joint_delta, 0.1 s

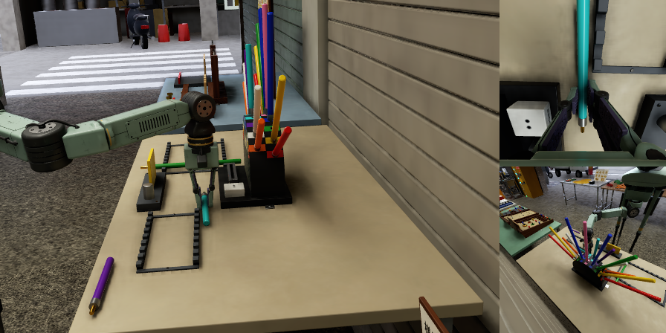R joints 55 87 -82 81 -94 98 115, 798 -150 822, 0 0 -100, -100 -1 0, 15. Torso joints 619. Base. Camera 807 -1559 1351, 7 95 -30, 99 -9 -4

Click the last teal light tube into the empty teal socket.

R500524513510506511501485
